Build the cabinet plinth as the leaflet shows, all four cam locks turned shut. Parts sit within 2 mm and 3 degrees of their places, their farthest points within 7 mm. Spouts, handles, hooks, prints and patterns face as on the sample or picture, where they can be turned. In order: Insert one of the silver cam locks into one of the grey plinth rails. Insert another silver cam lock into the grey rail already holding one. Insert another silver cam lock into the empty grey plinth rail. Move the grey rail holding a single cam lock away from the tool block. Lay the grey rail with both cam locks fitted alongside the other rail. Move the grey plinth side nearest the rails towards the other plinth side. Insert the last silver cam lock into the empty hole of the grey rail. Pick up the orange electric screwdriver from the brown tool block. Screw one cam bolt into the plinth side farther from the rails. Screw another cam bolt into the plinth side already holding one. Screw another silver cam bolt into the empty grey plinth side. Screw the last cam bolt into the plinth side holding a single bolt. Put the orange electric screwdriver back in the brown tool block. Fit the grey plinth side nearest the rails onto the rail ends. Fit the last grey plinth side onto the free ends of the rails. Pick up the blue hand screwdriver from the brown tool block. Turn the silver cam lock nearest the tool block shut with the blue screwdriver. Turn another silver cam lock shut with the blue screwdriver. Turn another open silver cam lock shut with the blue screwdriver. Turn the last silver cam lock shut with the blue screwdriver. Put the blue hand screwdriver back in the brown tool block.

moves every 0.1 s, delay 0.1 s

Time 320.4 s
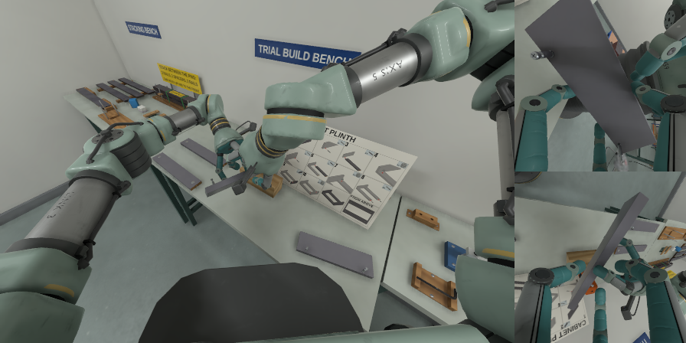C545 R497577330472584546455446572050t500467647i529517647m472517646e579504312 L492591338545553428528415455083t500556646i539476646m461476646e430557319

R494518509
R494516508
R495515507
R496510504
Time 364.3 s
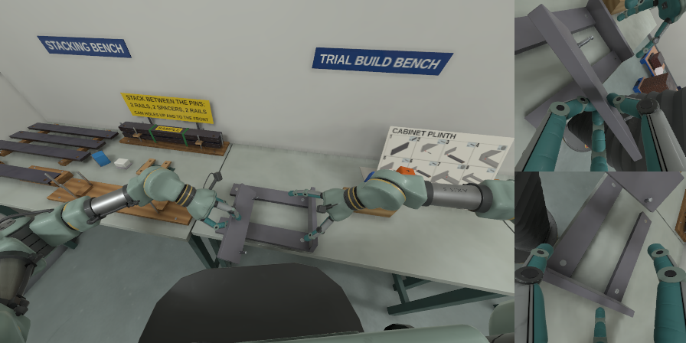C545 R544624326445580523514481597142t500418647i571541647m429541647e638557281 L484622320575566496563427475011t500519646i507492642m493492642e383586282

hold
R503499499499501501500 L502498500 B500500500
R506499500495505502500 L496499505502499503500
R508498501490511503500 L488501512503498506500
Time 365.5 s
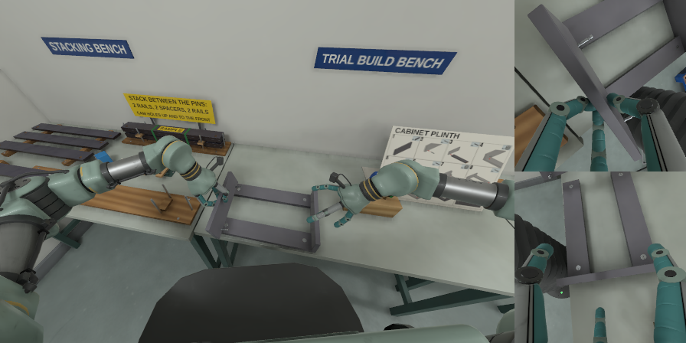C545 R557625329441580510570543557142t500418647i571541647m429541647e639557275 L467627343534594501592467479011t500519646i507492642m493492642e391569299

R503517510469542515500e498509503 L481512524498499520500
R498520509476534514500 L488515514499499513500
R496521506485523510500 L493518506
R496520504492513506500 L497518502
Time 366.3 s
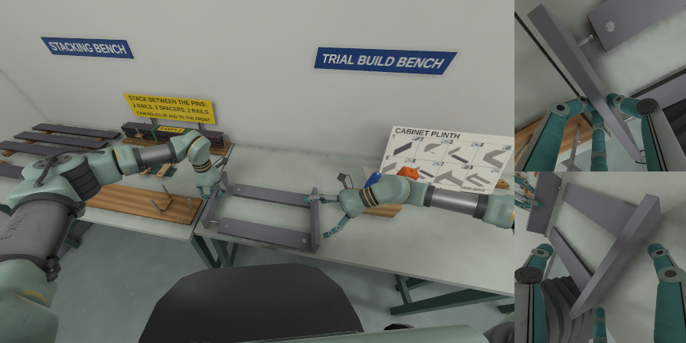C545 R559635334431571514569571486142t500418647i571541647m429541647e639562275 L459636353507600499598493481010t500519646i507492642m493492642e403565308

hold
hold
hold
R498504499 L499503499
R496509499 L498507498
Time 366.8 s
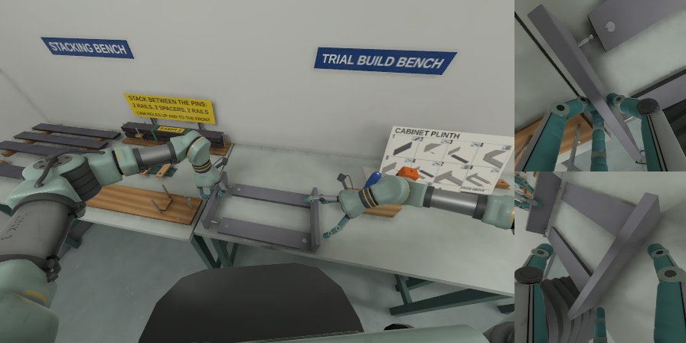C545 R559636334431571514570571486142t500418647i571541647m429541647e638562275 L459637354507600499598493481010t500519646i507492642m493492642e403565308

R494514499 L498509498
R493516499 L499508498501501499500
R493514499 L500505499
R493510499 L501503498
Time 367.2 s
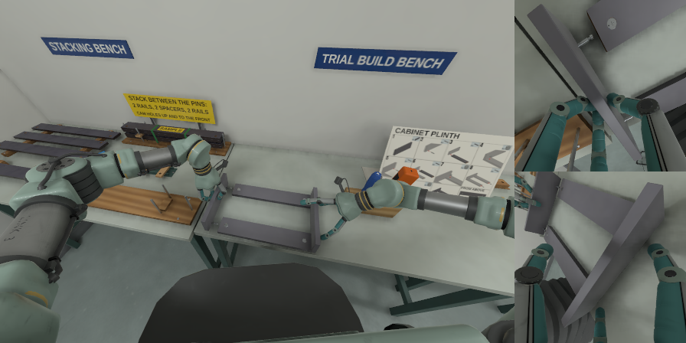C545 R557641334431571514570571486142t500418647i571541647m429541647e637565278 L459640353507600499598493481010t500519646i507492642m493492642e403567308

R492505500 L502502498500500500500
R491502500 L503501498
hold
hold
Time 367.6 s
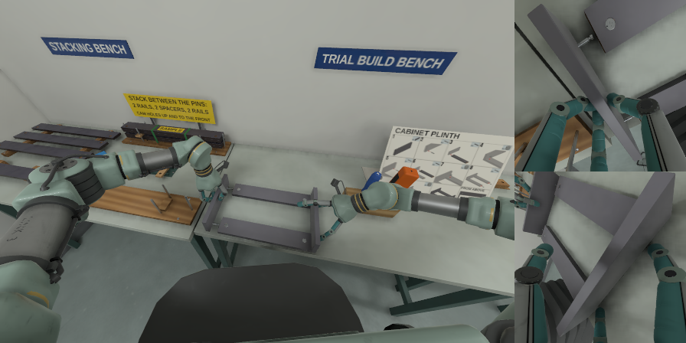C545 R555643334431571514570571486142t500418647i571541647m429541647e636566279 L460641353507600499598493481010t500519646i507492642m493492642e403568308

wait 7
L500499498
L502499497
L503499497
L505499497
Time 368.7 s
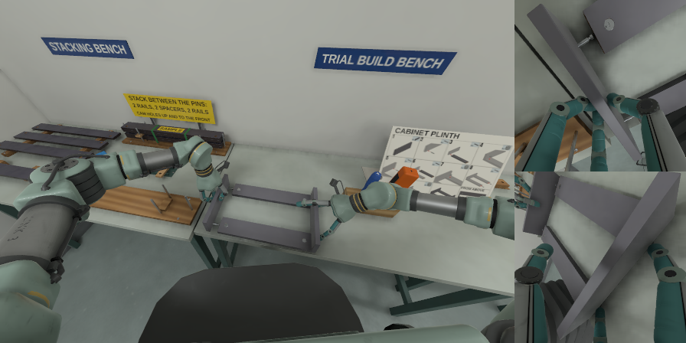C545 R554643335431571514570571486142t500418647i571541647m429541647e636566280 L460641353507600499598493481010t500519646i507492642m493492642e404568308

L505499497
L506499497
L506499497
L507499497
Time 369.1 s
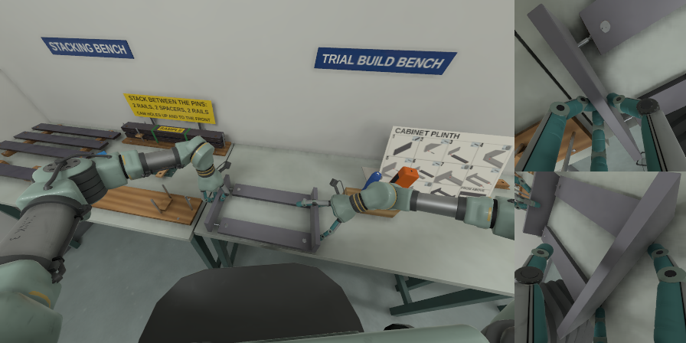C545 R554643335431571514570571486142t500418647i571541647m429541647e636566280 L462641353507600499598493481010t500519646i507492642m493492642e404568308

L508499497
L508499497
L508499497
L508499497
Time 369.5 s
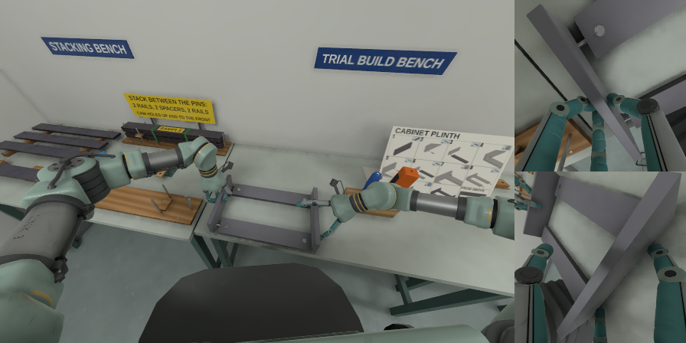C545 R554643334431571514570571486142t500418647i571541647m429541647e636566280 L464641352507600499598493481010t500519646i507492642m493492642e406568309

L508499497
L508499497
L508499497
L507499497
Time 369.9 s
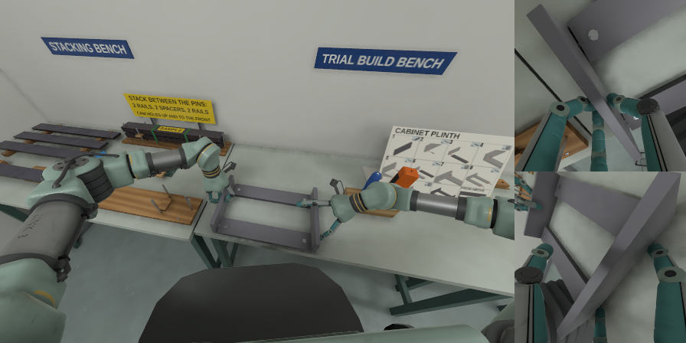C545 R554643334431571514570571486142t500418647i571541647m429541647e636566280 L467641352507600499598493481010t500519646i507492642m493492642e408568310

L505499498
L503499498
Ri500499500
hold
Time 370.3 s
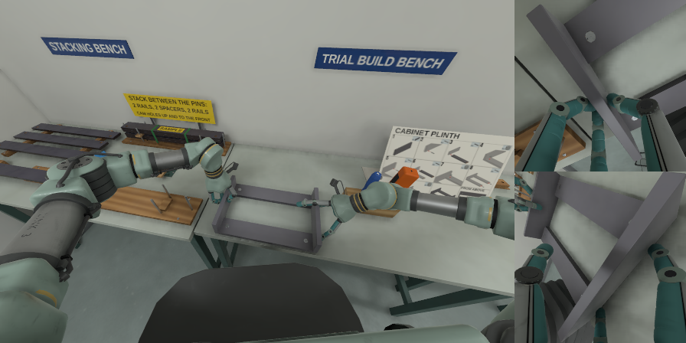C545 R555643334431571514570570486142t500418647i571542646m429542646e636566280 L469641351507600499598493481010t500519646i507492642m493492642e409568311

hold
R500499498
R503499498
R505499497i499498501
R506499497 Lt500490495i495506496m505506496
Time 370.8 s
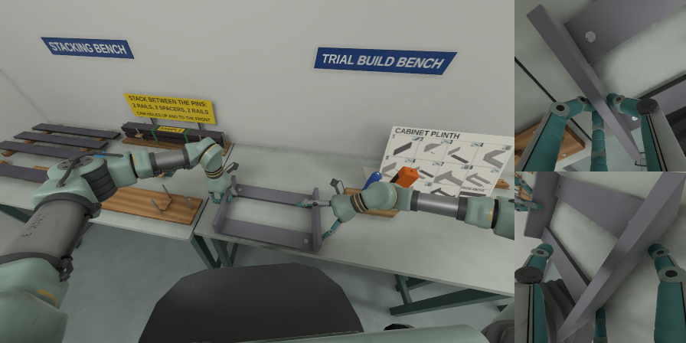C545 R555643334431571514570570486142t500418647i572542646m429542646e636566279 L469641351507600499598493481010t500519646i507492642m493492642e409568311

R505499498i499500500 Lt500497499i498502499m502502499
Lt500501500i501500500m499500500
Ri500501500 L499500499t500502500i502499500m498499500
Lt500503500i503499500m497499500
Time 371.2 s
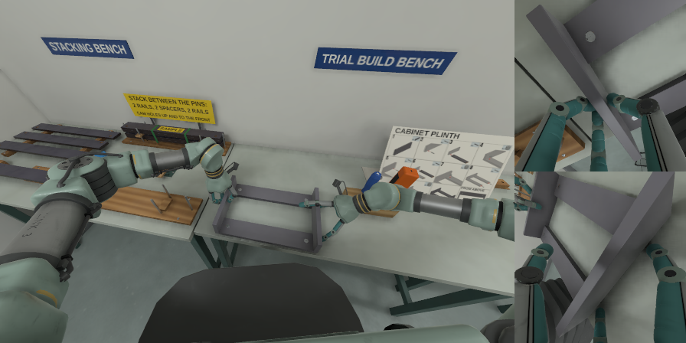C545 R557643334431571514570571486142t500418647i570541647m429541647e637566278 L469641351507600499598493481013t500520646i507491643m493491642e409568311

R499498499 Lt500504500i504498500m496498500
L499499499t500512500i517493503m483493503
Lt500509500i517494503m483494503
Li515495503m485495503
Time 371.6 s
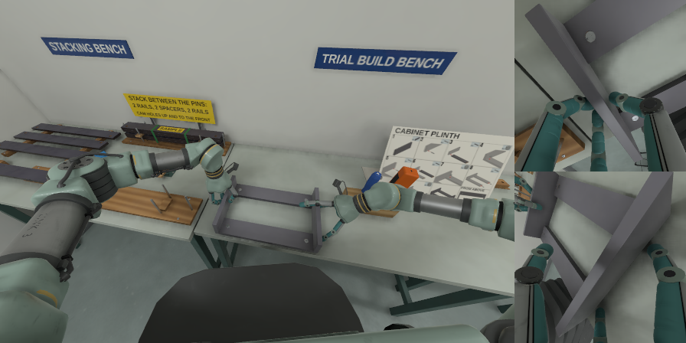C545 R557643334431571514570571486142t500418647i571541647m429541647e637566278 L469641351507600499598493481023t500525646i512489643m488489643e409569311

hold
Li504499501m496499501
Li502500501m498500501
hold
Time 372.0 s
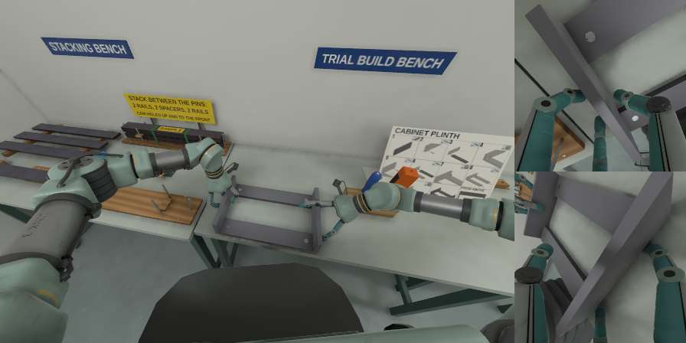C545 R557643334431571514570571486142t500418647i571541647m429541647e637566278 L469641351507600499598493481047t500531646i527484646m473484646e409568311

hold
R501493498 L499490499
R503487498 L499482499
R506481498 L499472499
R507478498t500504500i497498500m504498500 L499467498
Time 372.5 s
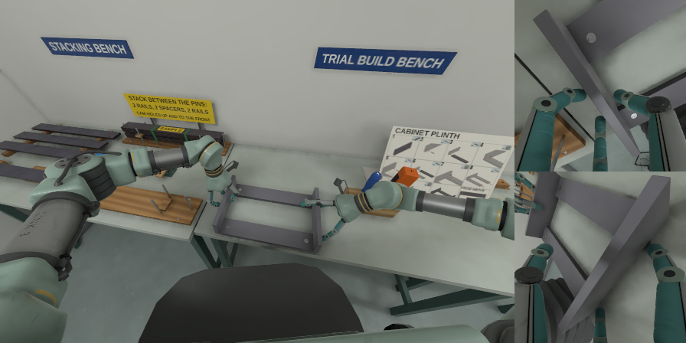C545 R558640334431571514570571486142t500418647i571541647m429541647e638565277 L469637351507600499598493481048t500531646i528484647m472484646e408566311

R509476499500500499500t500512500i490494500m511494500 L497463498
R510474501500500498500t500512500 L494462499
R513472505500500495500t500510499i492495499m509495499 L488460500
R516469510500500492500t500507500i492495499m509494500 L484459500
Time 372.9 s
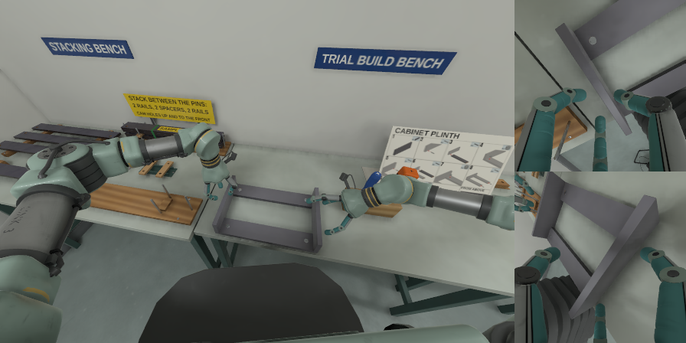C545 R561633334432572514571569486123t500431647i561535647m440535647e639561274 L467625352507600499598493481048t500531646i528484647m472484646e406558311

R521465516500500488500t500505500i491495500m510494500 L479458501
R526461520500500485500t500505500i490494500m511494500 L475459501501500501500
R529458522500500483500t500506500i490494500m510494500e497477510 L468461502505500502500
R532457523501500481500t500507500i490494500m510494500e495476512 L460465502509500503500e474480483
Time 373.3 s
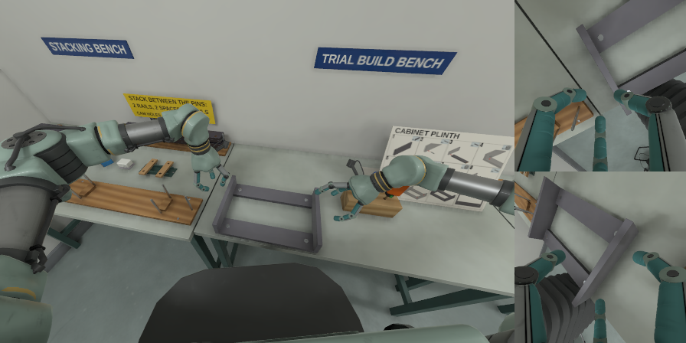C545 R568623339441580514579560487104t500437647i551530647m450529647e640557274 L462614352507600500598493481048t500531646i528484647m472484646e402552309

R534457523501500480500t500508500i490494500m511494500e494475514 L451470503514500505500e466483476
R536458522501501478500t500508500i490494500m511494500 L444474503517500506500e462489471
R538458521500501477500t500509500i490494500m510494500 L440476504519500507500e459490466
R539460519499501477500t500509500i490494500m510494500 L439477504520500507500
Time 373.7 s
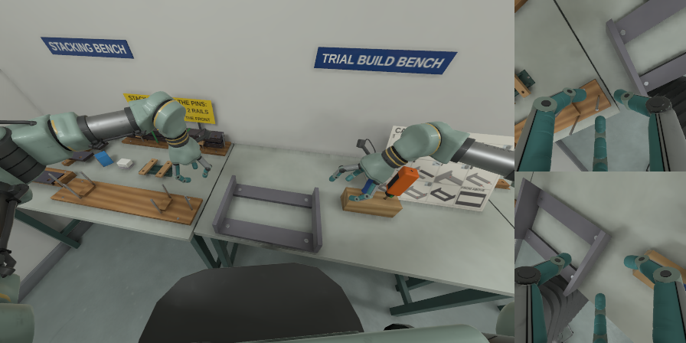C545 R582609348463592515591539487077t500447647i538522647m464521647e638547278 L444603354501598517598503480048t500531646i528484647m472484646e389544299

R541465515496501477500t500508500i491495500m504497500 L439478504520500507500
R541471512494501478500t500511500i495497500m504498500 L439478504521500507500
R540478508492501480500t500512500i496498500m502499500 L440479504520500507500
R536484505491501483500t500505500 L443480504519500507500
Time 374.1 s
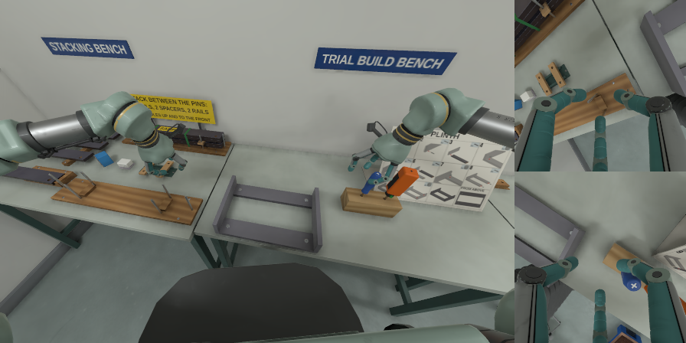C545 R596600353486598510598515485058t500459647i531518647m469518647e635540283 L424597357493592539597515482048t500531646i528484647m472484646e376543286

R530490501491501486500t500508498i487492496m513492496 L452482503516500506500
R523494499492500490500t500504500i499500500m501500500 L464486502513500504500
R515497498494500494500t500510497i490494496m511494496 L478491500
Rt500501501i506503502m494503502 L489495500504500501500
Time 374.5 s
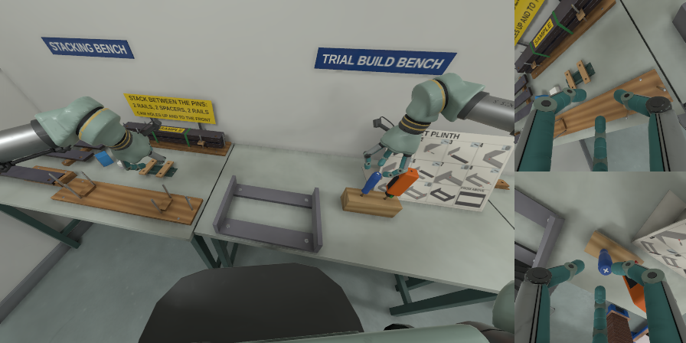C545 R604597353498600502599502483044t500466646i524514645m475514645e633537286 L412592358489585552596522485048t500531646i528484647m472484646e370544277

Ri505503501m495503501
hold
L500499499
hold
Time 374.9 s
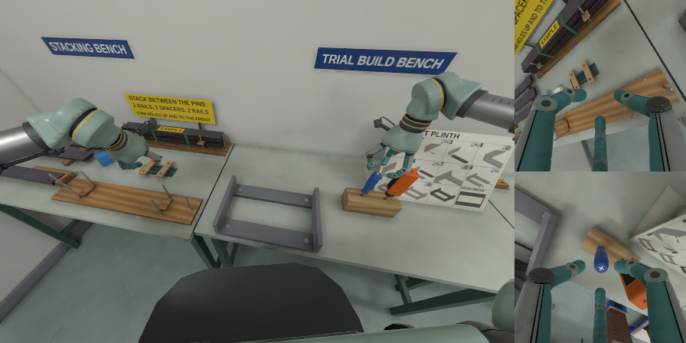C545 R606597353500600500599500483051t500466647i529517646m471517646e632536287 L410592358488584554596523485048t500531646i528484647m472484646e369544275

L500499498
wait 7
R500507499
R501517499
R501529498
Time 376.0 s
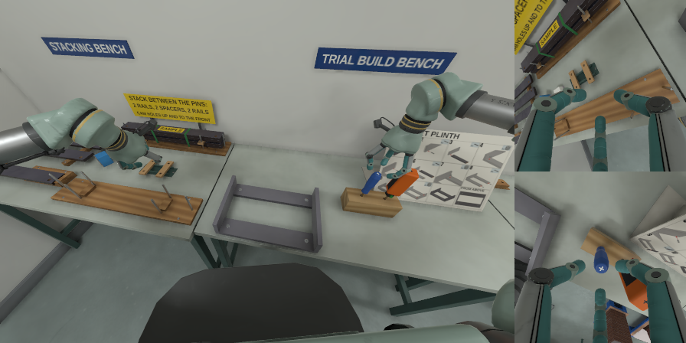C545 R606599353500600500599500483051t500466647i529517646m471517646e632536287 L410592358488584554596523485048t500531646i528484647m472484646e369544275

R500535498
R500533498
R500528499
R500520499
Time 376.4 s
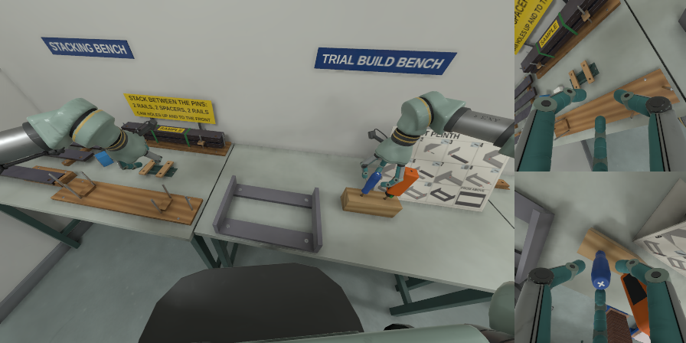C545 R606610353500600500599500483052t500466647i529517646m471517646e632541288 L410592358488584554596523485048t500531646i528484647m472484646e369544275

R499514499
R499508498
hold
hold
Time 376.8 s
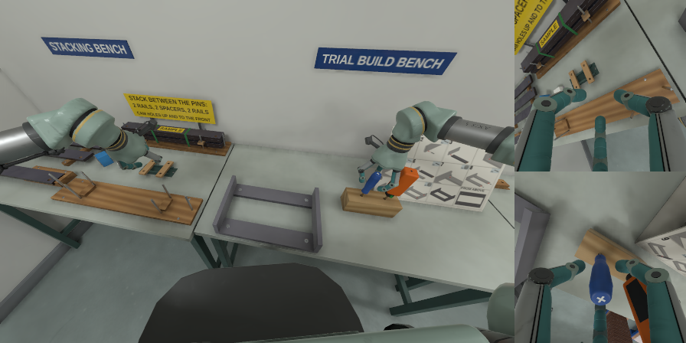C545 R606614353500600500599500483052t500466647i529517646m471517646e632543288 L410592358488584554596523485048t500531646i528484647m472484646e369544275

R500499499t500505500i497498500m503498500
Ri496498500m504498500
Rt500505500i496498500
Rt500505500i496498500m504498500
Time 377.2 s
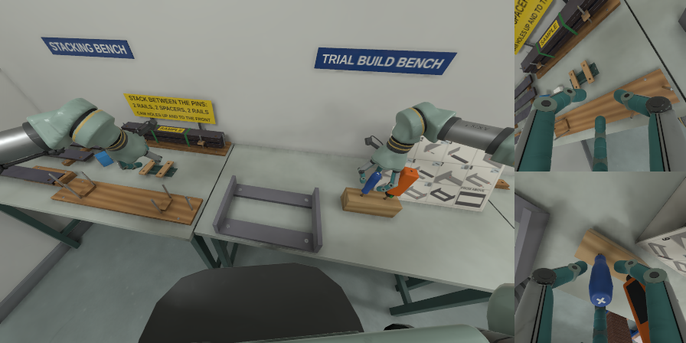C545 R606614353500600500599500483045t500470647i527516646m473516646e632543288 L410592358488584554596523485048t500531646i528484647m472484646e369544275

Rt500505500i496498500m504498500
Rt500505500i496498500m504498500
Rt500505500i496497500m504498500
Rt500505500i496497500m504498500
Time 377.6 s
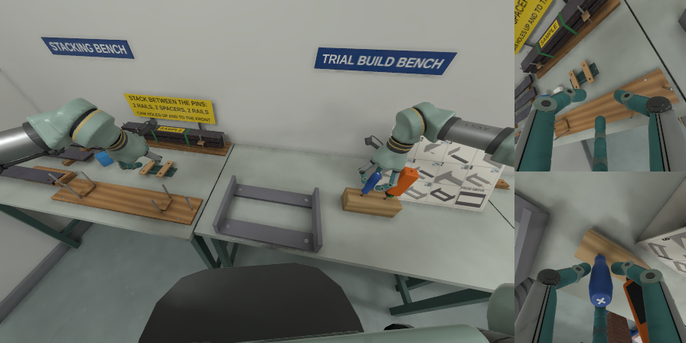C545 R606614353500600500599500483034t500477647i522513646m478513646e632543288 L410592358488584554596523485048t500531646i528484647m472484646e369544275

Rt500505500i496497500m504498500
Rt500505500i496498500m504498500
Rt500501500i499500500m500499500
Rt500507496i491495495m508495496
Rt500514493i483490490m517490491
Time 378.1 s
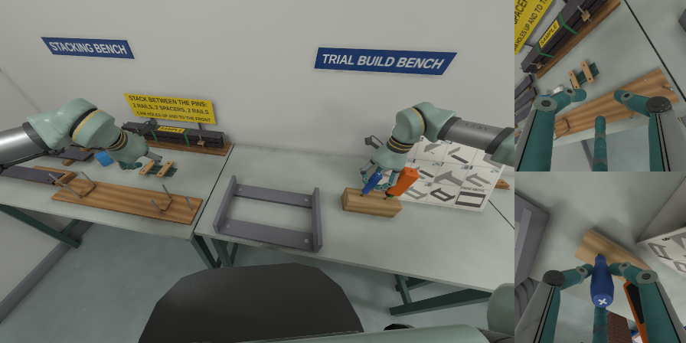C545 R606614353500600500599500483028t500480647i520512647m480512647e632543288 L410592358488584554596523485048t500531646i528484647m472484646e369544275

Rt500519490i477486486m523487487
Ri479487488
Rt500515493i482489490m519490490
Rt500512495i485492493m515493493
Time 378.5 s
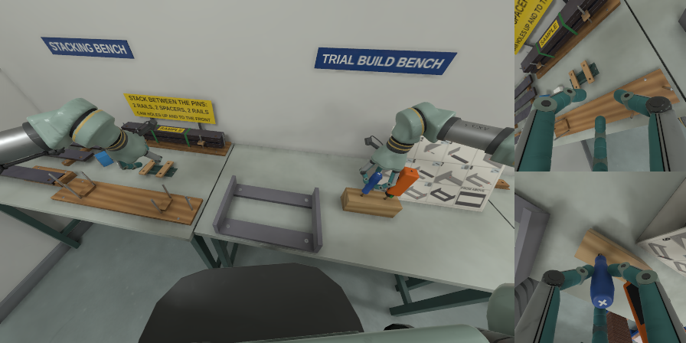C545 R606615353499600500599500483024t500482646i518510646m481510646e632543288 L410592358488584554596523485048t500531646i528484647m472484646e369544275

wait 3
R500490499
R500482499
R500472499
R500466498
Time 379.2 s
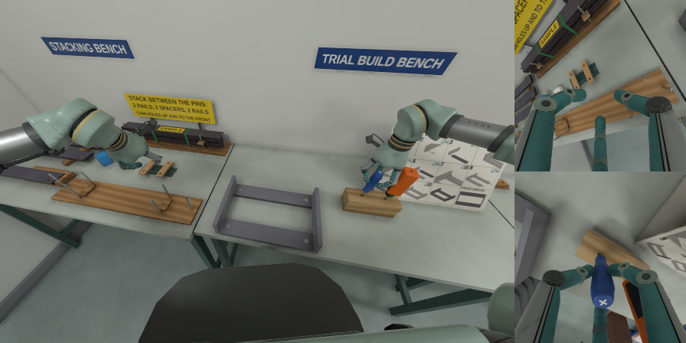C545 R606611353499600500599500483025t500482646i518511646m481511646e632542287 L410592358488584554596523485048t500531646i528484647m472484646e369544275

R499463498500500499500
R498462498t500513494i483490491m518491491
R494463499500497500500t500515492i481488489m520490489
R488467500500492500500t500517491i479487487m522489487
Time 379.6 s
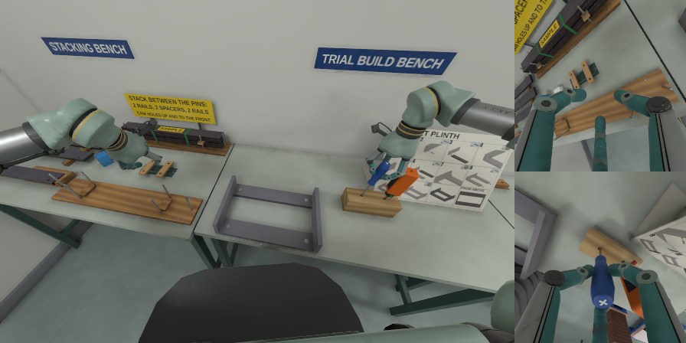C545 R606601353500600500599500483025t500482646i518511646m481511646e632538287 L410592358488584554596523485048t500531646i528484647m472484646e369544275

R472477501500482501500
R455488503500471502500t500516492i478488488
R439495505501460503500m522489488e477489527
R429498507502452503500
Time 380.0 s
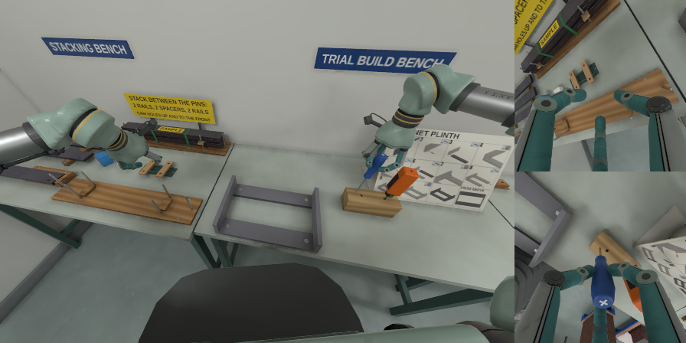C545 R596594354499600500600501504024t500482646i518510646m481511646e629534289 L410592358488584554596523485048t500531646i528484647m472484646e369544275

R423498507503447502500
R422499507504444501500
R427505506504441500500
R435513505504439499500
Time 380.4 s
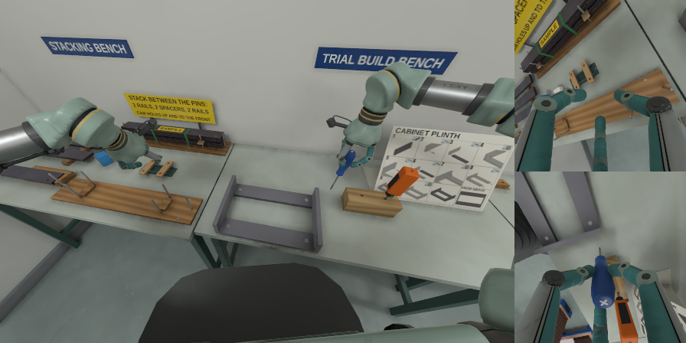C545 R570594357497600502576501565024t500482646i518511646m482511646e618530302 L410592358488584554596523485048t500531646i528484647m472484646e369544275

R449524502503442497500
R464532499502448496500
R479533496501459495500
R490528495500470496500
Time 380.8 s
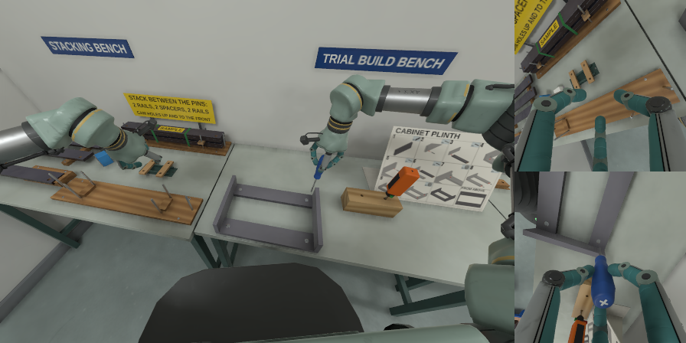C545 R557602358499600503531498595024t500482646i518511646m482511646e611531308 L410592358488584554596523485048t500531646i528484647m472484646e369544275

R497518496500482497500
R499509497500491499500
hold
hold
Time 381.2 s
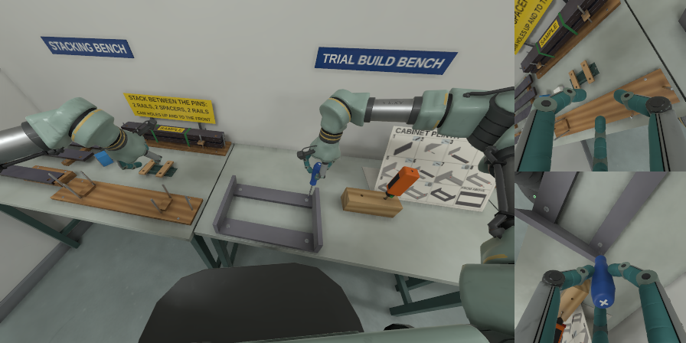C545 R555608357501600503510497599024t500482646i518511646m482511646e608533311 L410592358488584554596523485048t500531646i528484647m472484646e369544275

hold
R501498499m523490487
hold
hold
hold
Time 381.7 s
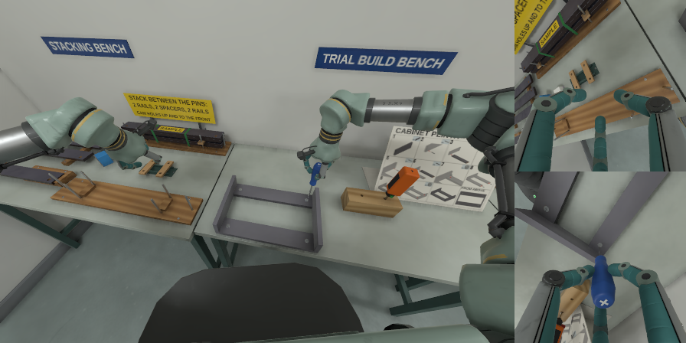C545 R555608357501600503510497599024t500482646i519511646m482511646e608533311 L410592358488584554596523485048t500531646i528484647m472484646e369544275

hold
R501498499
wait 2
R500502498501502501500
R499505497501503501500
R499507497501503501500
R500507498
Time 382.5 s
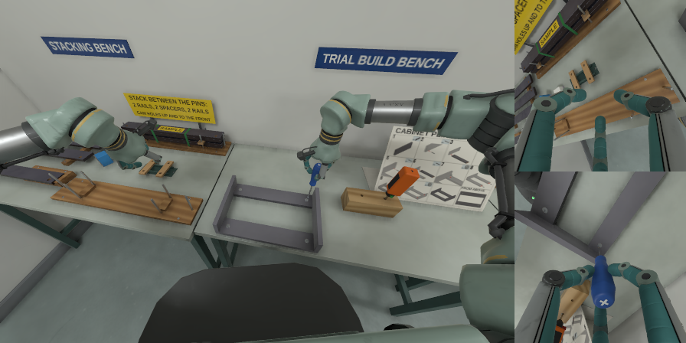C545 R555609356500600503513496599024t500482646i519511646m482511646e608534311 L410592358488584554596523485048t500531646i528484647m472484646e369544275

R500507499
R500506499
R500506499
R500505499i477489487
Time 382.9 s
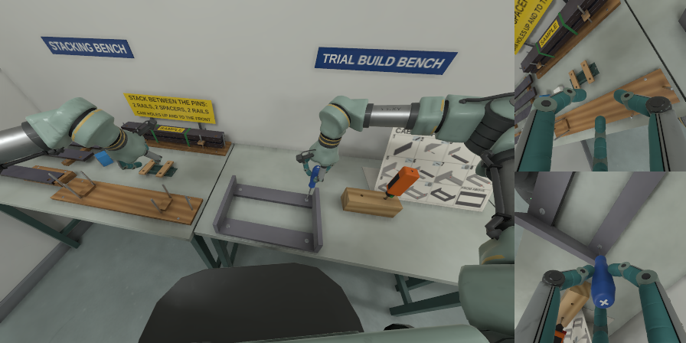C545 R555612356500600504513496599024t500482646i519511646m482511646e608536311 L410592358488584554596523485048t500531646i528484647m472484646e369544275

hold
hold
R501500498
hold
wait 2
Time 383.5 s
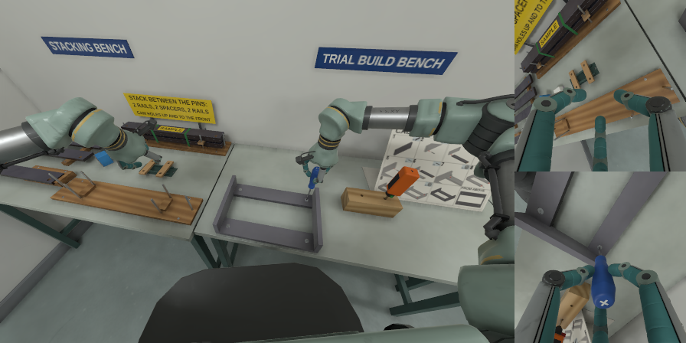C545 R555613356500600504513496599024t500482646i518511646m482511646e608536311 L410592358488584554596523485048t500531646i528484647m472484646e369544275

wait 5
R500500499501505500500
R500502499501515500500
R500504500500528500500
R499505499500542500500
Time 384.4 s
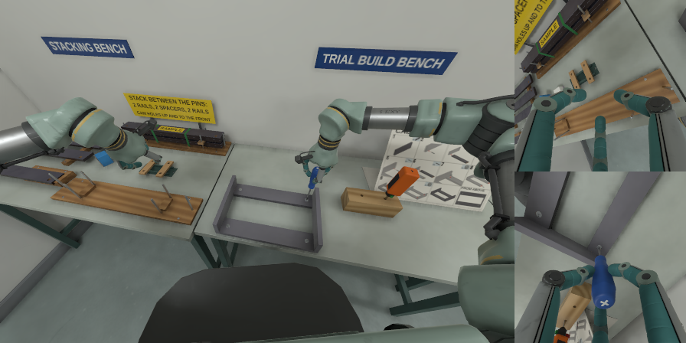C545 R555613357501600504522496598024t500483646i519511646m482511646e609537311 L410592358488584554596523485048t500531646i528484647m472484646e369544275

R499505499500552500500
R499505499500557500500
R500505500499560500500
R501506501499561500500
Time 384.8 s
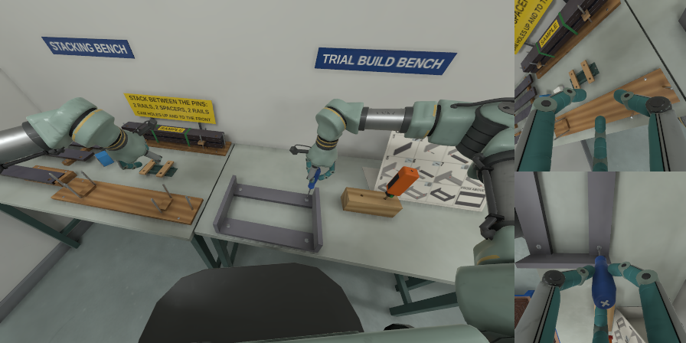C545 R554613357503600504569495572024t500483645i519510646m482512645e608538313 L410592358488584554596523485048t500531646i528484647m472484646e369544275

R501506501499561500500t500514493i476490487
R501506499500561500500
R501505499500561500500
R501505499500561500500
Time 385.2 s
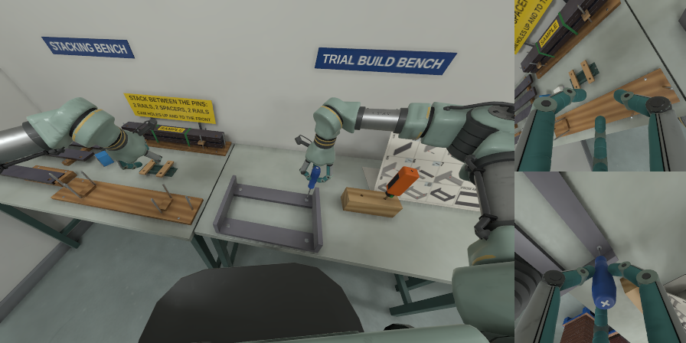C545 R554613358504600501600496506024t500483645i519510646m483512645e607541314 L410592358488584554596523485048t500531646i528484647m472484646e369544275

R502506500499561500500
R502506501499560500500
R502505501499560500500
R502505499500560500500
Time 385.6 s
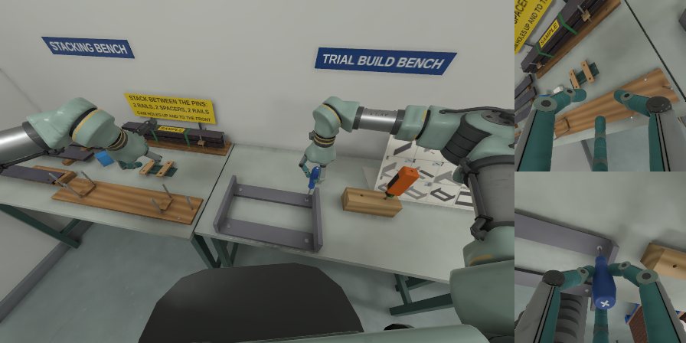C545 R554613358504600499587496451024t500483645i519510646m483512645e606544315 L410592358488584554596523485048t500531646i528484647m472484646e369544275

R502505499500561500500
R503505499500561500500i475491487
R503505501499561500500
R503504500499556500500
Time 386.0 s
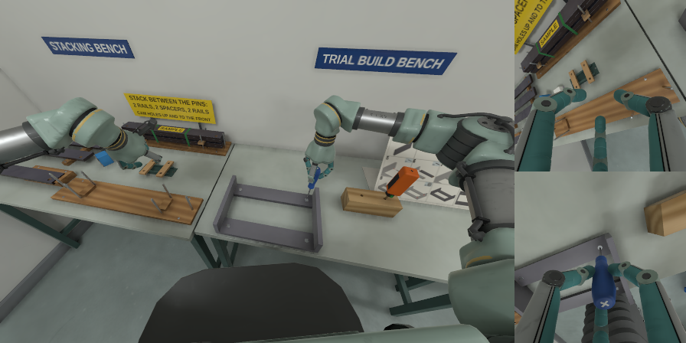C545 R554613358502600497531496405024t500483645i519511646m482512645e607548315 L410592358488584554596523485048t500531646i528484647m472484646e369544275

R503504499500549500500
R503504498500535500500
R502504498500521500500
hold
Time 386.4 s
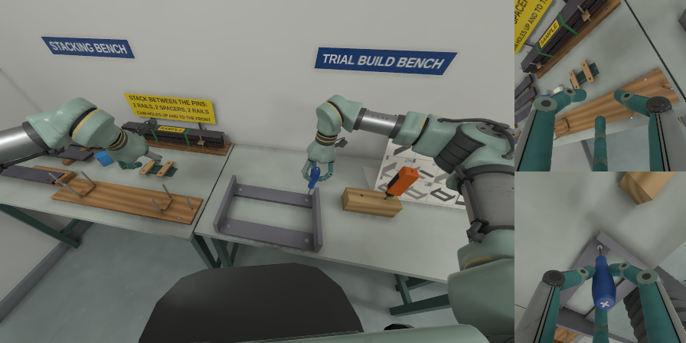C545 R554613358500600496488496401024t500483645i519510646m483513645e607550314 L410592358488584554596523485048t500531646i528484647m472484646e369544275

Rt500513494i474492487m521487488
hold
hold
Ri474494487m521486488
R503504499500504501500
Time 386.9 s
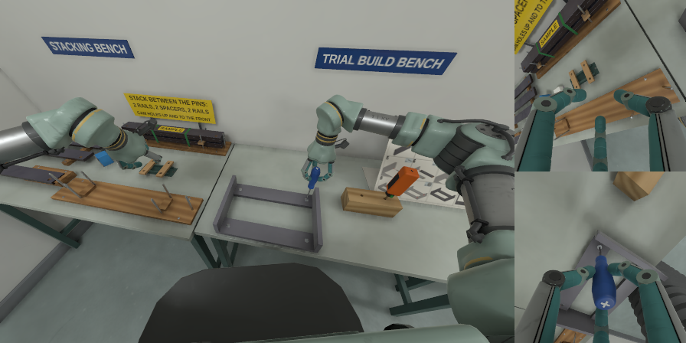C545 R554613358500600496485496401024t500483645i519510646m483513645e607550314 L410592358488584554596523485048t500531646i528484647m472484646e369544275

R503503499500507501500
R502503499500512500500
R502503499500516500500
R502503499500518500500t501513494i474495487m521485487
